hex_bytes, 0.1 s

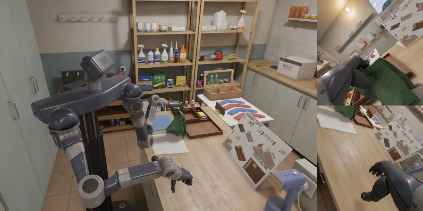R 108 813 742, 0 100 0, 70 0 71, 68, tips 15 5 124, 21 88 125, 4 88 125, -13 88 122, -27 87 110. L 164 756 1384, 44 88 17, -87 47 -16, 5, tips 17 -43 121, 23 -64 128, 4 -62 124, -12 -61 122, -29 -105 101. Base. Camera 927, 0 45 90, 100 -1 0

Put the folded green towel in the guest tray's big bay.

8008008008008008004A18008008008008008008008008008008008008008008007FC77C8877BD7FA80BFFF800800800800800800800800800800800800800800800800800800
